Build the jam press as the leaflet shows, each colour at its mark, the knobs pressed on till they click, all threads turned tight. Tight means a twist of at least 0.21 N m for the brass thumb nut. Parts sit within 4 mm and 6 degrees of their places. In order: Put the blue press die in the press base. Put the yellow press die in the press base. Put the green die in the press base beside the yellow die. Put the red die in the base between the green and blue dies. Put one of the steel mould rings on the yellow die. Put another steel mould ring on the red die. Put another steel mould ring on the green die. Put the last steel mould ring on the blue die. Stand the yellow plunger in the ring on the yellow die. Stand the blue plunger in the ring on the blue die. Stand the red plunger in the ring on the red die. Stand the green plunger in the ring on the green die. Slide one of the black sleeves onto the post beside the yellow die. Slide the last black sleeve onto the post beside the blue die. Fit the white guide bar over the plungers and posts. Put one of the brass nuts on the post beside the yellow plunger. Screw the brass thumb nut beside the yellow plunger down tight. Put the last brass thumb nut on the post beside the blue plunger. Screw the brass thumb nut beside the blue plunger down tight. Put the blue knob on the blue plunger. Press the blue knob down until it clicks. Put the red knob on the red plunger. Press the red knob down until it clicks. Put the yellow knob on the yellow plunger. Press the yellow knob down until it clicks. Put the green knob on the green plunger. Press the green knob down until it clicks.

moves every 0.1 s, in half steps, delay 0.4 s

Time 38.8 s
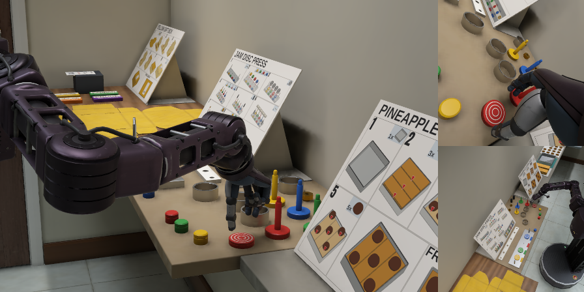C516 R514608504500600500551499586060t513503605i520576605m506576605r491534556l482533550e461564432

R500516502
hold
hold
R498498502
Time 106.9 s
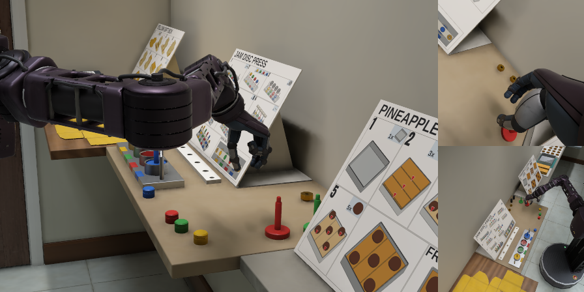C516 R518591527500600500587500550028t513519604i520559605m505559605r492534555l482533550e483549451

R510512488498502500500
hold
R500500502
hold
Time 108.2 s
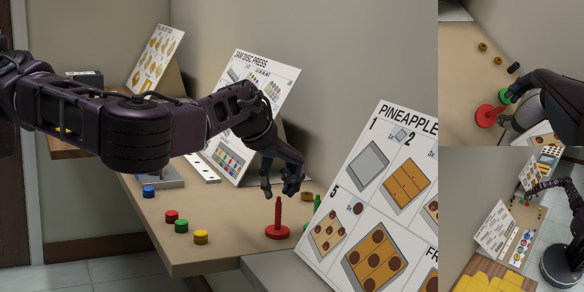C516 R531600514500600500587500548028t513519604i520559605m505559605r492534555l482533550e476555444

hold
hold
Rt500504500i500495500m500495500
hold
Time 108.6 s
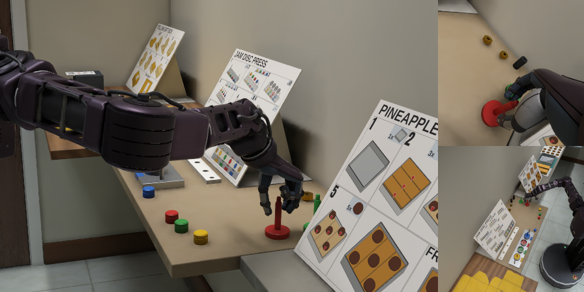C516 R531607514500600500587500548028t513519604i520559605m505559605r492534555l482533550e477554444

Rt500504500i500495500m500495500
Rt500503500i500495500m500495500
Rt500503500i500495500m500495500
Rt500503500i500494500m500495500
Rt500504500i500494500m500495500
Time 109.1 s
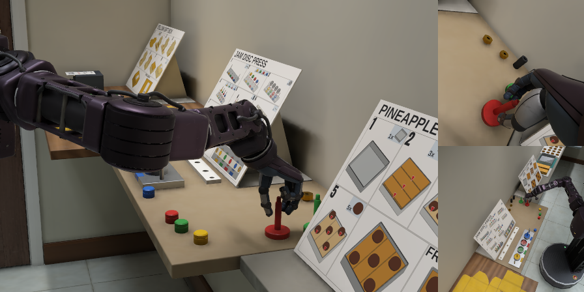C516 R531607514500600500587500548021t513522604i520555605m505556605r492534555l482533550e477555444

Rt500504500i500494500m500495500
Rt500504501i499494500m500494500
Rt500501500i499498499m500499499
Rt500507498i499496498m500497498l500500499
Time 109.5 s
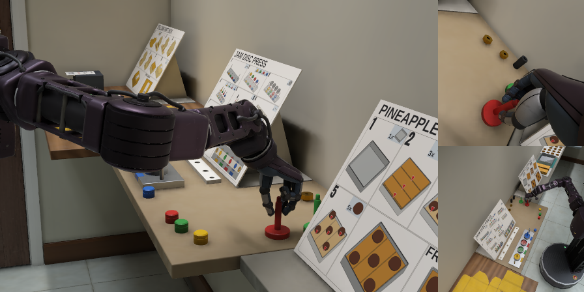C516 R531607514500600500587500548012t513525604i520549606m505550606r492534555l482533550e477555444

Rt501514494i498495497m500495496r500500497l500500498
R500496502t501515494i498494497m500494496l501500498
R498482502t501510496i499495498m500495497l501500498
R498466506t501509497i499494498r500500498l501500498
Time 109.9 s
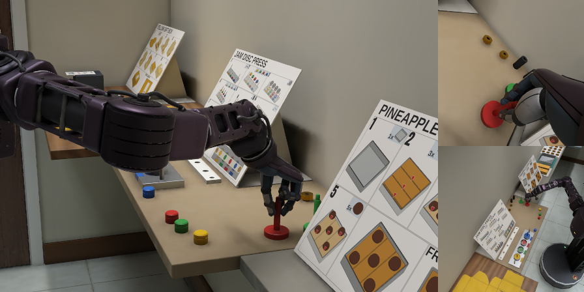C516 R531607514500600500587500548006t513527605i520545606m505546606r492534555l482533550e477555444

R498446518r500500498l500500498
R500436538r500500498l500500498
R499440568
R497454592t501510497m499494498r500500498l500500498
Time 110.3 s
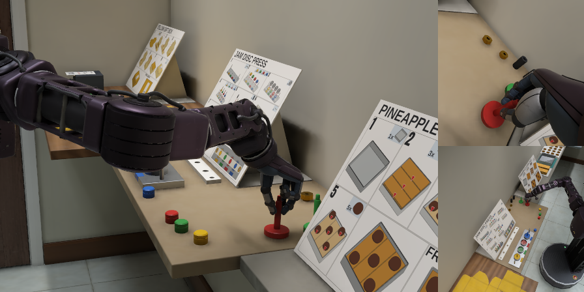C516 R531607514500600500587500548004t513529604i520545605m506547605r492534552l483533548e477554444

R497470608
R495484616
R491492618r500501498l500501499e547454600
R483498618t501511496m500494497e537454598
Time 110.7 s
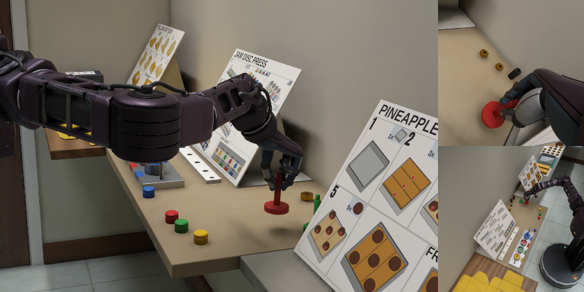C516 R531596520500600500587500548004t513529604i520544605m506547605r492534550l483533546e480551448

R471498614t501513496i498494498
R459498610t502515495i498493497m500493496r499501499l500501499
R443498603
R433498595i498492497m499491496
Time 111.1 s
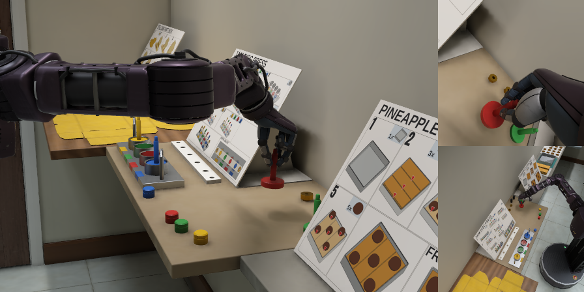C516 R530592542500600499588501548004t513529604i520544605m505546605r492534548l482533544e490542465

R421498587t501515495r500501500l500501500e503480584
R415498581e499482582
R407498575e495484582
R401500569e489482582
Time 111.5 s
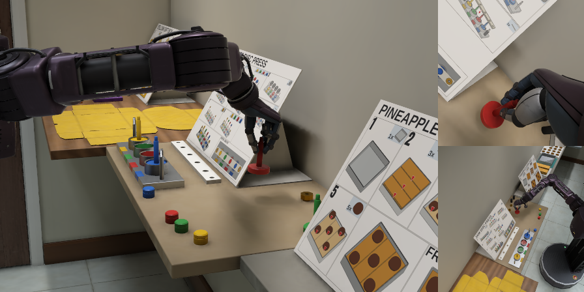C516 R523592563500600499588501548004t513529604i520544605m506546605r491535547l482534543e495536485

R399500563e479468586
R397498561502498500500e469456590
R397498559e461456594
R395500559e453456594
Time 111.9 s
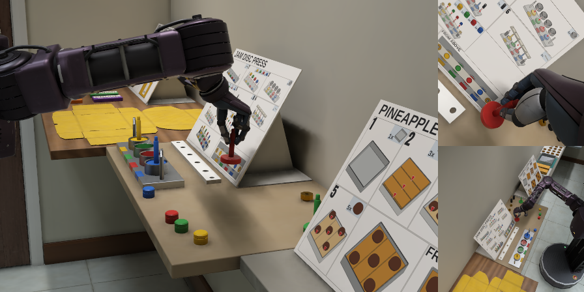C516 R508592579500600500588500548003t513529604i520544606m505546605r492536547l482535543e495533502

R395500559e443460597
R397500559e431458595
R406502553e433472585
R418504547e443488571
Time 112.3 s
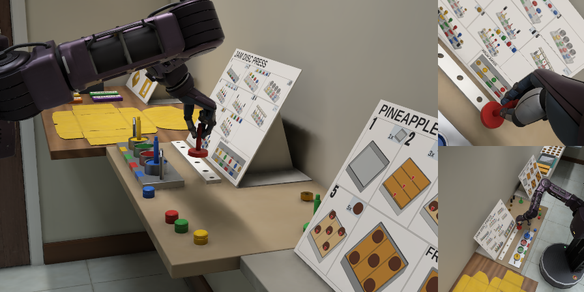C516 R489592591500600500587500549003t513529604i520544606m505546605r492536547l482535543e490525519

R440508531
R462510520
R482508508
hold
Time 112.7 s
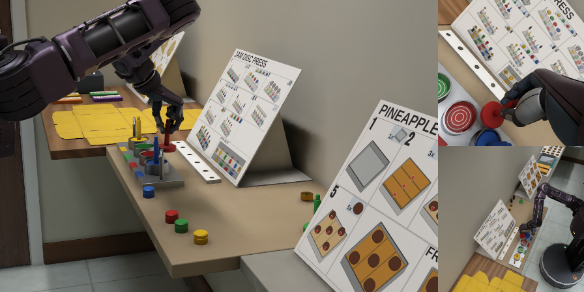C516 R469592603500600500587499549003t513529604i520544606m505546606r492536547l482535543e478518537

hold
hold
hold
hold
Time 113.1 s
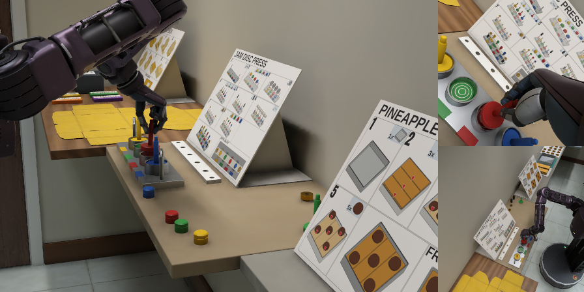C516 R461594607500600500587500549003t513529604i520544606m505546605r492536547l482535543e473519544

hold
R498498498
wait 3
R496502500502500492500
R492506500504500484500
R492512500504500484500
R494516498
R498518498
